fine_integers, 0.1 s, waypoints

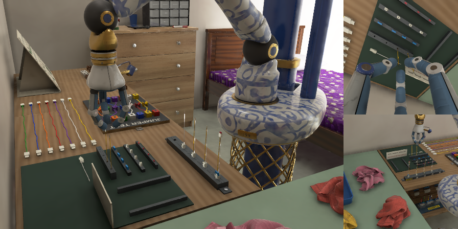R 553 -218 136, -1 0 -100, 53 85 -1, 17, tips 0 -17 147, 15 8 147, -15 8 147. Camera 1073 298 430, -79 -50 -36, -54 84 1
55271,-21765,13648,-8689,-30122,66,1747,0,-1666,14669,1473,819,14678,-1462,807,14661

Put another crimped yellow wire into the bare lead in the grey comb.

56087,-22218,13672,-8630,-30188,94,1742,0,-1616,14684,1424,861,14711,-1380,823,14654
